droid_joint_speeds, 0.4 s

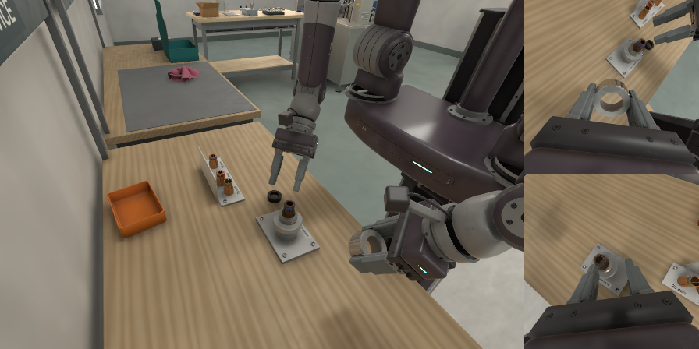R joints 1 -3 67 115 135 39 1, 353 -96 136, 46 43 -77, 68 -73 0, 48. L joints 20 -11 67 104 65 41 50, 332 146 177, 19 -57 -80, -81 -56 20, 54. Torso joints 841. Base. Camera 610 321 539, -34 -71 -61, -91 41 2

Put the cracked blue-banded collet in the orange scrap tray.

[-0.25, 0.29, 0.14, -0.38, 0.04, 0.10, -0.09, 0.49, 0.00, 0.00, 0.00, 0.00, 0.00, 0.00, 0.00, 0.53, 0.000, 0.000, 0.000, 0.000]
